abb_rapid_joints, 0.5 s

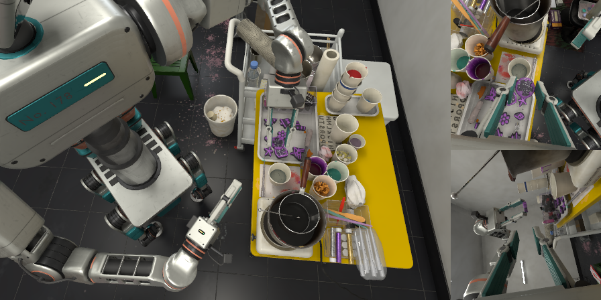R joints 35 5 -50 78 -81 68 -14, 445 192 151, -26 97 5, -1 5 -100, 30. L joints -28 76 33 135 -119 84 -33, 423 384 178, 35 -33 -88, -71 -71 -2, 39. Torso joints 258. Camera 603 50 871, -34 25 -91, 65 76 -3
T_ROB_R: MoveAbsJ [35.3,5.2,-50.1,77.9,-81.2,67.8,-14.1], vmax, fine, tool0;
T_ROB_R: g_MoveTo 30.4;
T_ROB_L: MoveAbsJ [-27.9,75.7,33.4,135.3,-118.7,83.8,-32.6], vmax, fine, tool0;
T_ROB_L: g_MoveTo 38.9;
Set_torso [258.4];

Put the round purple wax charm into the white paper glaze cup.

T_ROB_R: MoveAbsJ [35.2,5.1,-50.1,77.6,-81.2,67.9,-14.4], vmax, fine, tool0;
T_ROB_L: MoveAbsJ [-32.0,104.4,24.9,132.8,-92.2,55.0,-38.3], vmax, fine, tool0;
T_ROB_L: g_MoveTo 34.2;
Set_torso [259.3];
